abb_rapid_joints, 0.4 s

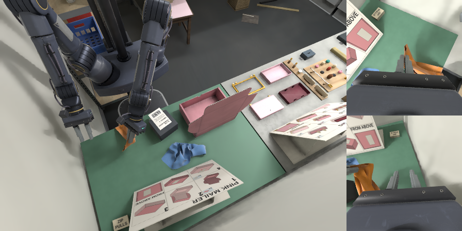R joints -47 20 -70 137 -25 -18 17, 434 -312 1006, 70 -12 -71, -18 -98 0, 30. L joints -32 51 -2 94 6 11 -44, 514 -140 973, 34 -50 -79, -90 -43 -11, 2. Torso joints 563. Base. Camera 855 -50 1754, -42 17 -89, 42 91 -3
T_ROB_R: MoveAbsJ [-46.6,20.3,-69.9,137.4,-25.4,-18.3,17.3], vmax, fine, tool0;
T_ROB_R: g_MoveTo 30.4;
T_ROB_L: MoveAbsJ [-32.5,50.9,-1.9,94.4,5.9,11.4,-44.0], vmax, fine, tool0;
T_ROB_L: g_MoveTo 2.0;
Set_torso [562.6];
Set_base [0.0,0.0,0.0];

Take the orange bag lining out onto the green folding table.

T_ROB_R: MoveAbsJ [-46.7,20.2,-70.0,137.4,-25.4,-18.4,17.2], vmax, fine, tool0;
T_ROB_L: MoveAbsJ [-27.6,55.3,0.4,86.6,4.4,12.5,-46.8], vmax, fine, tool0;
T_ROB_L: g_MoveTo 0.3;
